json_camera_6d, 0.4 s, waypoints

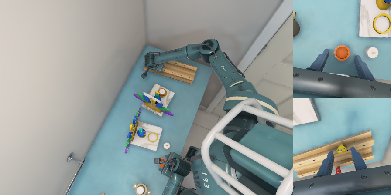R 60 -177 1262, 19 7 98, -89 -41 20, 43. L 90 338 1059, -27 22 94, 46 -83 32, 64. Base. Camera 1163, -4 -37 -93
{"right": {"position": [0.060, -0.177, 1.262], "rotation": [-0.417, 0.909, 0.014, -0.890, -0.411, 0.198], "gripper": 0.043}, "left": {"position": [0.090, 0.338, 1.059], "rotation": [-0.847, -0.517, -0.123, 0.459, -0.828, 0.322], "gripper": 0.064}, "base": [0.000, 0.000, 0.000]}

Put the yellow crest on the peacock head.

{"right": {"position": [0.061, -0.175, 1.274], "rotation": [-0.417, 0.909, 0.014, -0.890, -0.412, 0.196], "gripper": 0.043}, "left": {"position": [0.090, 0.338, 1.059], "rotation": [-0.847, -0.517, -0.123, 0.459, -0.828, 0.322], "gripper": 0.064}, "base": [0.000, 0.000, 0.000]}
